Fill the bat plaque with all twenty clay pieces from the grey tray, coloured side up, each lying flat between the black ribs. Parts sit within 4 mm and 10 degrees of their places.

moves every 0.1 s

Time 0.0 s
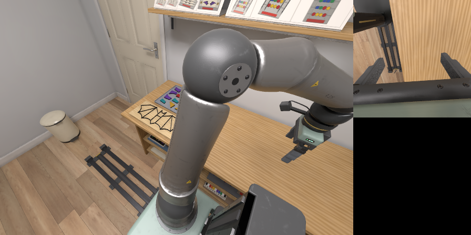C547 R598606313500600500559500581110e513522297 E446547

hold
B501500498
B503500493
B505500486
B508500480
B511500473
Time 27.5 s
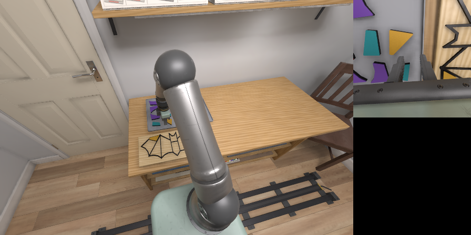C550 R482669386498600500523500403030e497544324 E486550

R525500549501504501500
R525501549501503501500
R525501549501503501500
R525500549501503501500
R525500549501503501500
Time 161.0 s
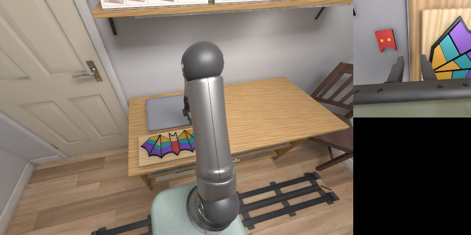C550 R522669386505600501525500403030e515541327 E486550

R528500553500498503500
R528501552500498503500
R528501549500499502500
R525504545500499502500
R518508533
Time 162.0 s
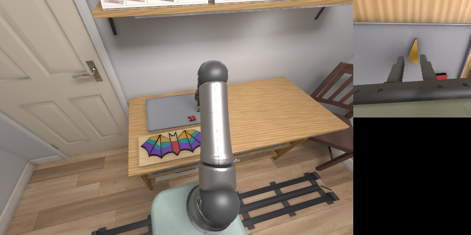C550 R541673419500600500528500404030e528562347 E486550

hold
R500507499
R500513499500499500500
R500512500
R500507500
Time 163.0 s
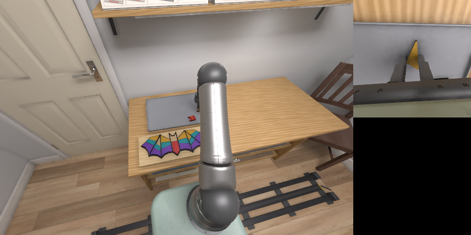C550 R541678419500600500529500404022e528564348 E486550

hold
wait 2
R500491500
R499483498
R491480491500498500500
R482482482500494500500
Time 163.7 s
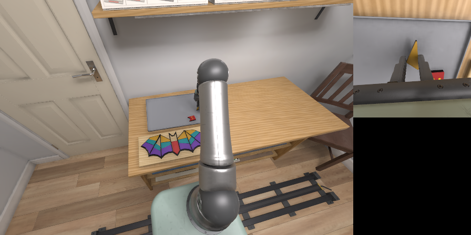C550 R539672417500600500530500405022e527559345 E486550

R471487472500487500500
R463494464499480500500
R459498460499476500500
R459499459500474500500
R459500458500473500500
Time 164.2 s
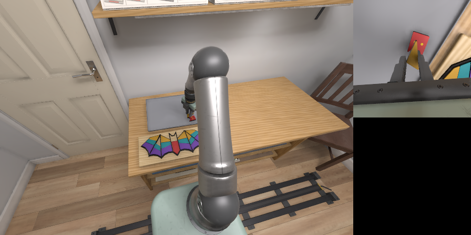C550 R520668398500600501563500423022e520546334 E486550

R459500458499473500500
R459500459499473500500
R459500459500472500500
R459500459500473500500
R459500459499473500500
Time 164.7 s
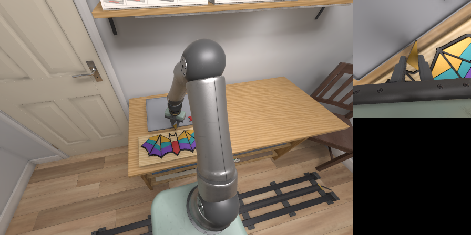C550 R494669373500600501595500470022e513538323 E486550

R459500459499473500500
R460500459500474500500
R462501462500478501500
R467503466500484500500
R476505475500492500500
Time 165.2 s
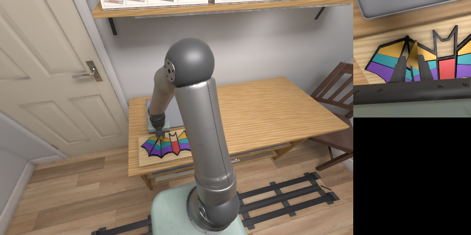C550 R474669353500600501599500510022e505534315 E486550

R483507483499497500500
R492506492
hold
R500500500500500501500
hold
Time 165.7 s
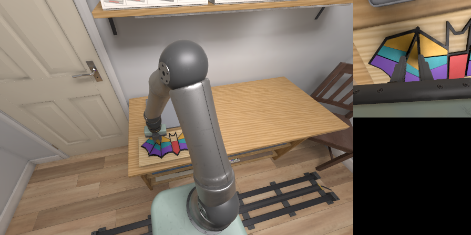C550 R471671350500600500599500512022e502535314 E486550

hold
R500502500
R500505501e500503505
R500507501e499504506
R500508500e498504505
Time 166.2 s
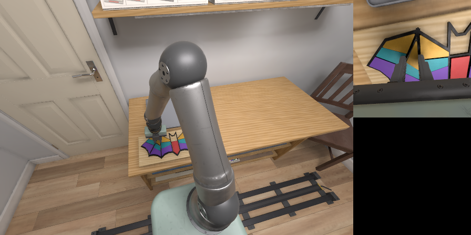C550 R471673350499600500599501512022e501536316 E486550

R500505501
hold
R500500501
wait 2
R500500500500500500510
R500500500500500500505
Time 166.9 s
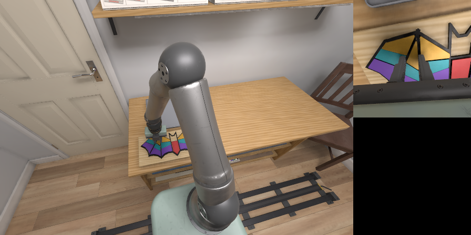C550 R471674350500600500599500512031e501537317 E486550

hold
hold
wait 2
R500493500
R501487502500499500516
R510487509500496500500
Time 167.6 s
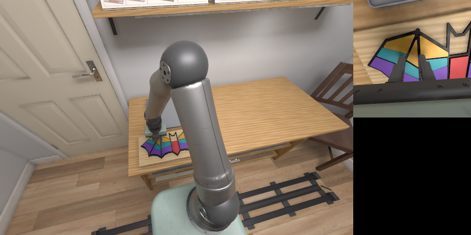C550 R471671351499600500599501512032e503535316 E486550

R520492518500491500500
R527496525500480500500
R532498529500469500500
R534499531500464500500
R534500531500463500500
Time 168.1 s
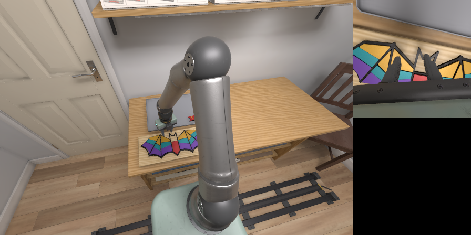C550 R484669362499600500588501547043e516536322 E486550

R533501531500463500500
R534500531500463500500
R534500531501462500500
R534500531501462500500
R534500531500463500500
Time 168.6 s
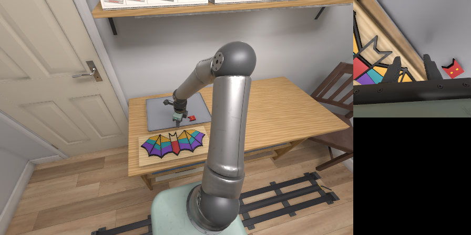C550 R505669381500600500528500596043e535542330 E486550

R534500531500464500500
R533502530501466500500
R531504528501471500500
R524509522501481500500
R515512514501491500500
